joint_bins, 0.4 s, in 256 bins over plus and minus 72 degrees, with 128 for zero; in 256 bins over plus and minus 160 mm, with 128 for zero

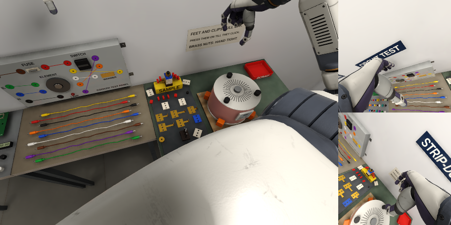R joints -18 62 51 124 73 -93 11, 387 -477 1189, 0 0 -100, 100 -1 0, 43, tips 15 5 122, 15 84 119, 6 44 74, -10 40 66, -22 39 59. L joints 99 7 -69 76 59 -98 61, 624 -35 1322, 0 0 -100, -100 0 0, 96, tips 15 12 123, 21 -106 124, 4 -106 125, -13 -107 122, -28 -104 102. Torso joints 827. Base. Head -34 60. Camera 105 -37 1521, 41 -28 -87, -56 -83 0

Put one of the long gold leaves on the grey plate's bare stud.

122 120 101 148 99 141 154 73 129 135 119 128 124 124 128 128 128 128 128 128 128 128 128 128 128 128 128 128 128 128 255 128 128 128 128 128 128 128 128 128 128 128 128 128 128 128 128 128 128 128 128 128
